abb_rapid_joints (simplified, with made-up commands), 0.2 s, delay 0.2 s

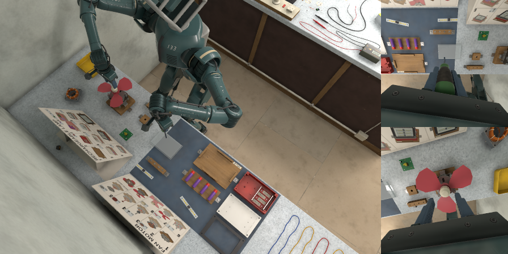R joints 123 25 -114 102 -62 76 57, 427 -76 221, 1 0 -100, 18 -98 0, 50. L joints 125 66 -98 106 111 -110 39, 387 332 320, 0 1 -100, -5 -100 -1, 29. Torso joints 367. Base. Camera 599 780 1422, -25 -31 -92, -77 64 0
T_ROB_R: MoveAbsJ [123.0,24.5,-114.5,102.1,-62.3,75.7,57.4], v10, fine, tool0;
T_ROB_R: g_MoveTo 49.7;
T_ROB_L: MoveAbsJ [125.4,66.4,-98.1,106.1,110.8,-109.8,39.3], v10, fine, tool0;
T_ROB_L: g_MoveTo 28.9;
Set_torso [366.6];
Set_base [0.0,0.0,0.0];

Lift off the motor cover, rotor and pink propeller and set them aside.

T_ROB_R: MoveAbsJ [122.6,24.5,-114.7,102.3,-62.8,75.2,57.6], v10, fine, tool0;
T_ROB_L: MoveAbsJ [125.4,66.2,-98.0,105.9,110.9,-109.8,39.4], v10, fine, tool0;
T_ROB_L: g_MoveTo 1.0;
Set_base [0.0,0.1,0.0];
